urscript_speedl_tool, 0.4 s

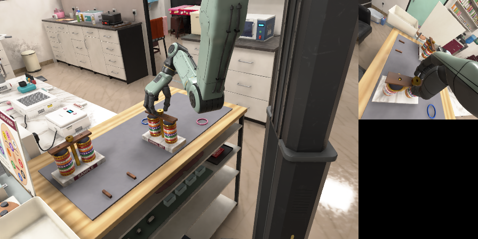R -125 543 1006, 0 100 0, -86 0 -50, 32, tips 19 30 148, 31 82 150, 8 82 149, -13 48 80. Base. Camera 723, -4 51 86, 100 7 0

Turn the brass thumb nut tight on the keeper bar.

speedl(in_tool([0.002, 0.002, 0.003, 0.00, 0.02, 0.13]), a=5)
rq_move(221)
set_thumb([0.000, 0.026, 0.000])
set_index([0.000, -0.023, 0.000])
set_middle([0.000, -0.022, 0.001])
set_ring([0.000, 0.000, 0.000])
set_base([0.000, 0.000, 0.000])
